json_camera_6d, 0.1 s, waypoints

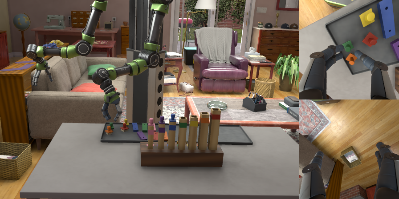R -749 -125 2307, -3 95 31, -53 25 -81, 126, tips 0 -75 146, 12 74 147, -12 74 147. L -205 100 1783, -3 95 31, 90 16 -41, 26, tips 0 22 145, 12 -21 147, -12 -21 146. Base. Camera 722, 3 -95 -31
{"right": {"position": [-0.749, -0.125, 2.307], "rotation": [0.850, 0.184, -0.494, -0.526, 0.246, -0.814], "gripper": 0.126, "thumb": [0.000, -0.075, 0.146], "index": [0.012, 0.074, 0.147], "middle": [-0.012, 0.074, 0.147]}, "left": {"position": [-0.205, 0.100, 1.783], "rotation": [0.436, -0.267, 0.859, 0.899, 0.161, -0.407], "gripper": 0.026, "thumb": [0.000, 0.022, 0.145], "index": [0.012, -0.021, 0.147], "middle": [-0.012, -0.021, 0.146]}, "base": [0.000, 0.000, 0.000]}

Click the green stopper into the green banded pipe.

{"right": {"position": [-0.749, -0.125, 2.306], "rotation": [0.850, 0.185, -0.493, -0.526, 0.246, -0.814], "gripper": 0.126, "thumb": [0.000, -0.075, 0.146], "index": [0.012, 0.074, 0.147], "middle": [-0.012, 0.074, 0.147]}, "left": {"position": [-0.207, 0.124, 1.787], "rotation": [0.436, -0.268, 0.859, 0.899, 0.161, -0.407], "gripper": 0.027, "thumb": [0.000, 0.022, 0.145], "index": [0.012, -0.021, 0.147], "middle": [-0.012, -0.021, 0.146]}, "base": [0.000, 0.000, 0.000]}
